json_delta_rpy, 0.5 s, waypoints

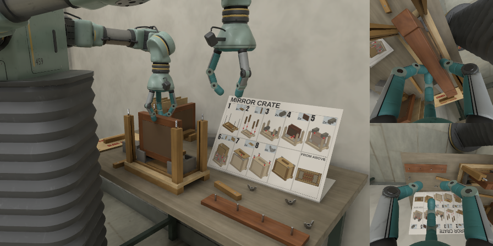R 596 -92 1160, 0 0 -100, -34 94 0, 41, tips 0 -28 146, 25 14 146, -25 14 147. L 386 186 1025, -3 -5 -100, -66 -75 5, 20, tips 0 27 147, 8 -11 141, -7 -12 141. Base. Camera 508 -770 1261, -4 96 -26, 100 4 -1

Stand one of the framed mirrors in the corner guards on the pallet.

{"right": {"position": {"x": -0.1, "y": -0.2, "z": 0.1}, "thumb": {"thumb_x": 0.0, "thumb_y": -0.1, "thumb_z": 0.0}, "index": {"index_x": 0.1, "index_y": 0.1, "index_z": -0.1}, "middle": {"middle_x": -0.3, "middle_y": 0.3, "middle_z": 0.1}}, "left": {"position": {"x": 0.1, "y": 0.2, "z": -12.2}, "rotation": {"roll": -0.1, "pitch": 0.0, "yaw": 0.0}, "grip": 0.04, "thumb": {"thumb_x": 0.0, "thumb_y": -21.2, "thumb_z": -9.8}, "index": {"index_x": -6.4, "index_y": 12.5, "index_z": -6.0}, "middle": {"middle_x": 6.1, "middle_y": 11.9, "middle_z": -6.0}}, "base": {"forward": 0.0, "left": -0.1, "turn_left": 0.0}}
